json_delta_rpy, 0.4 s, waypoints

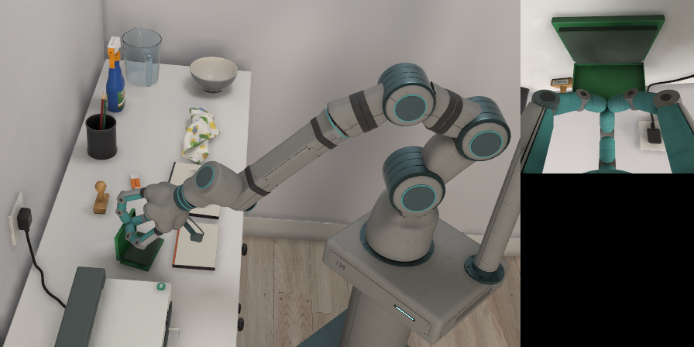R 458 -453 78, 38 -64 -66, 92 16 37, 5, tips 0 -12 161, 11 5 160, -11 6 160. Camera 1223 637 1289, -58 -53 -62, -72 69 9

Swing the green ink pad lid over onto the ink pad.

{"arm": {"position": {"x": -5.0, "y": 8.2, "z": -3.0}, "rotation": {"roll": 0.1, "pitch": 0.1, "yaw": 0.0}, "grip": 0.08, "thumb": {"thumb_x": 0.0, "thumb_y": -4.8, "thumb_z": -0.5}, "index": {"index_x": 5.0, "index_y": 4.0, "index_z": 1.0}, "middle": {"middle_x": -4.6, "middle_y": 2.7, "middle_z": 0.5}}}
